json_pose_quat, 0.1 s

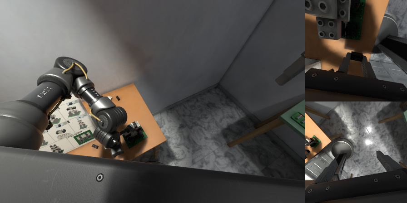R 371 -351 521, 0 0 -100, 18 -98 0, 110. L 247 193 81, 0 0 -100, -85 -52 0, 30. Camera 120 6 738, 55 6 -83, 10 -99 0
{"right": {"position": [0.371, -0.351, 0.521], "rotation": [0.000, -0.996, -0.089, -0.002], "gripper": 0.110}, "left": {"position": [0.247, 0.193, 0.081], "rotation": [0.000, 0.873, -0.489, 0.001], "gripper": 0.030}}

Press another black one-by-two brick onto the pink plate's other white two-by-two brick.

{"right": {"position": [0.371, -0.350, 0.521], "rotation": [0.000, -0.996, -0.088, -0.002]}, "left": {"position": [0.279, 0.185, 0.122], "rotation": [0.000, 0.883, -0.469, 0.001], "gripper": 0.000}}
